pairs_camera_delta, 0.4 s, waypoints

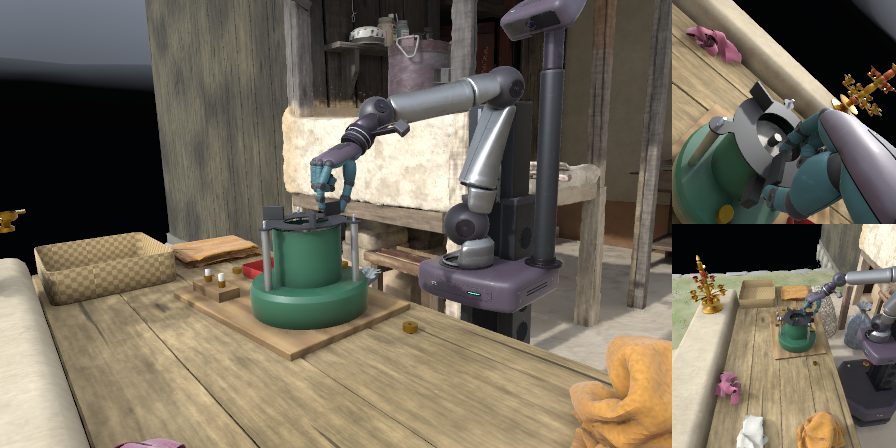R -9 -39 927, -12 99 4, -72 -6 -70, 24, tips 15 19 124, 16 73 126, 6 43 70, -10 40 62, -21 39 56. Base. Camera 347, -4 -98 -19

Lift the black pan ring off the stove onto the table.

position x=-1 y=-16 z=-3 rotation rx=-0.1 ry=-0.1 rz=+0.1 grip=-15 thumb thumb_x=+2 thumb_y=+24 thumb_z=-5 index index_x=+2 index_y=-23 index_z=-6 middle middle_x=+0 middle_y=+0 middle_z=-5 ring ring_x=+0 ring_y=+0 ring_z=-4 little little_x=+0 little_y=+1 little_z=-3 | base forward=+0 left=+0 turn_left=+0.0
